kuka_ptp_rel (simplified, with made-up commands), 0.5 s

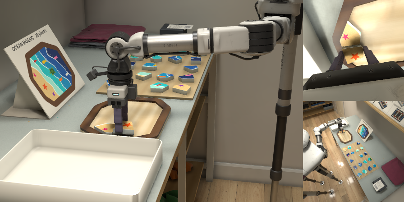R joints -62 99 95 79 81 86 4, 794 236 46, 1 1 -100, -34 -94 -1, 59. Torso joints 550. Base. Camera 939 1526 626, -16 -91 -37, -98 18 -2

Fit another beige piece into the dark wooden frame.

PTP_REL {A1 0.17, A2 -0.66, A3 0.53, A4 -0.24, A5 0.52, A6 -0.61, A7 0.10}
GRIP(51.3)
